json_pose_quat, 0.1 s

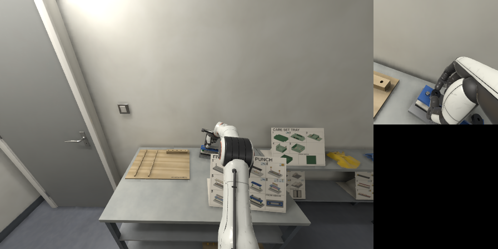R 814 -260 103, 10 24 -97, 92 -39 0, 6, tips 24 46 154, 25 86 156, 9 61 94, -14 58 84, -30 57 76. Base. Camera 31 130 756, 85 -24 -46, -27 -96 0
{"arm": {"position": [0.814, -0.260, 0.103], "rotation": [0.072, -0.826, -0.549, -0.107], "gripper": 0.006, "thumb": [0.024, 0.046, 0.154], "index": [0.025, 0.086, 0.156], "middle": [0.009, 0.061, 0.094], "ring": [-0.014, 0.058, 0.084], "little": [-0.030, 0.057, 0.076]}, "base": [0.000, 0.000, 0.000]}

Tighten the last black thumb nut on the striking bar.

{"arm": {"rotation": [0.072, -0.827, -0.547, -0.107], "gripper": 0.000, "thumb": [0.026, 0.064, 0.146], "index": [0.029, 0.066, 0.146], "middle": [0.009, 0.061, 0.091], "ring": [-0.014, 0.059, 0.081], "little": [-0.030, 0.058, 0.073]}}
